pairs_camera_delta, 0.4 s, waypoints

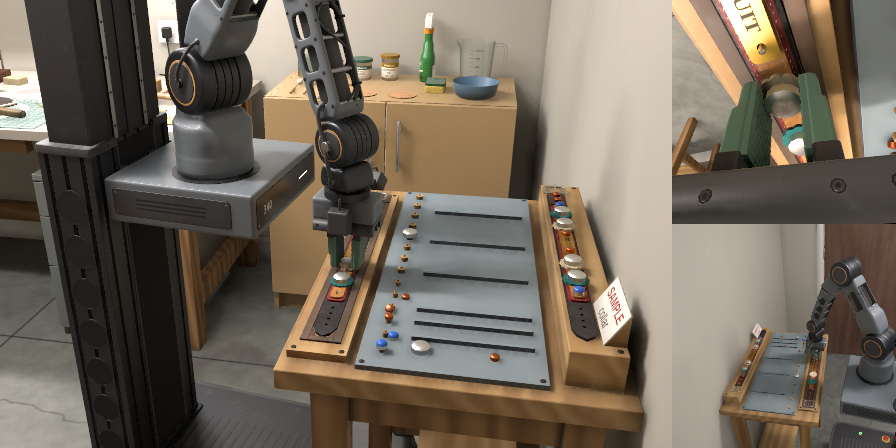R 18 51 1108, 1 91 41, 95 12 -30, 23. Base. Camera 528, -1 -91 -41

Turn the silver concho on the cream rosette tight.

position x=+0 y=+1 z=+0 rotation rx=+0.7 ry=+31.5 rz=+13.9 grip=-9 | base forward=+0 left=+0 turn_left=+0.0
